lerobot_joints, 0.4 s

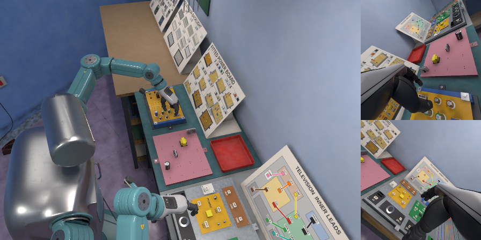R joints 137 65 -73 130 98 -102 65, 404 -252 1120, 0 0 -100, 100 0 0, 96, tips 15 -12 123, 21 106 124, 4 106 125. L joints 120 72 -103 102 108 -54 -20, 545 319 936, 2 -2 -100, -70 71 -3, 28, tips 15 -17 125, 15 -77 125, 6 -44 74. Torso joints 195. Base. Camera 317 -536 1916, 20 61 -76, 96 -28 3
{"right_j1.pos": 137.4, "right_j2.pos": 65.1, "right_j3.pos": -73.1, "right_j4.pos": 129.9, "right_j5.pos": 98.2, "right_j6.pos": -101.7, "right_j7.pos": 65.4, "right_grip.pos": 100, "right_thumb_x.pos": 15.0, "right_thumb_y.pos": -12.0, "right_thumb_z.pos": 123.1, "right_index_x.pos": 21.2, "right_index_y.pos": 105.6, "right_index_z.pos": 124.3, "right_middle_x.pos": 4.0, "right_middle_y.pos": 106.3, "right_middle_z.pos": 125.3, "left_j1.pos": 119.7, "left_j2.pos": 71.9, "left_j3.pos": -103.3, "left_j4.pos": 101.6, "left_j5.pos": 107.5, "left_j6.pos": -54.2, "left_j7.pos": -20.0, "left_grip.pos": 30, "left_thumb_x.pos": 14.7, "left_thumb_y.pos": -16.8, "left_thumb_z.pos": 124.8, "left_index_x.pos": 15.0, "left_index_y.pos": -76.5, "left_index_z.pos": 125.3, "left_middle_x.pos": 6.2, "left_middle_y.pos": -44.0, "left_middle_z.pos": 73.7, "t1.pos": 194.8, "forward.pos": 0.0, "left.pos": 0.0, "turn_left.pos": 0.0}

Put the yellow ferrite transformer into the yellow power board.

{"right_j1.pos": 137.1, "right_j2.pos": 65.3, "right_j3.pos": -73.2, "right_j4.pos": 130.1, "right_j5.pos": 98.0, "right_j6.pos": -101.4, "right_j7.pos": 65.4, "right_grip.pos": 100, "right_thumb_x.pos": 15.0, "right_thumb_y.pos": -12.0, "right_thumb_z.pos": 123.1, "right_index_x.pos": 21.2, "right_index_y.pos": 105.6, "right_index_z.pos": 124.3, "right_middle_x.pos": 4.0, "right_middle_y.pos": 106.3, "right_middle_z.pos": 125.3, "left_j1.pos": 113.4, "left_j2.pos": 52.2, "left_j3.pos": -98.3, "left_j4.pos": 89.1, "left_j5.pos": 123.3, "left_j6.pos": -60.7, "left_j7.pos": -46.5, "left_grip.pos": 30, "left_thumb_x.pos": 14.9, "left_thumb_y.pos": -16.8, "left_thumb_z.pos": 124.8, "left_index_x.pos": 14.5, "left_index_y.pos": -77.0, "left_index_z.pos": 125.8, "left_middle_x.pos": 6.1, "left_middle_y.pos": -44.1, "left_middle_z.pos": 73.1, "t1.pos": 196.3, "forward.pos": -0.1, "left.pos": 0.1, "turn_left.pos": 0.0}
